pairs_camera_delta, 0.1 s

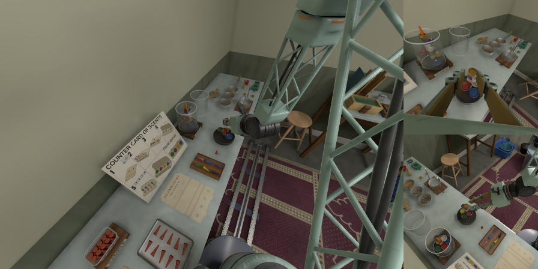R 169 -83 827, -17 -16 97, 97 -17 14, 39. Base. Camera 781, 0 -66 -76

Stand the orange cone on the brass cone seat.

position x=-5 y=+34 z=-16 rotation rx=-1.9 ry=-5.0 rz=-6.1 grip=-4 | base forward=+0 left=+0 turn_left=+0.0
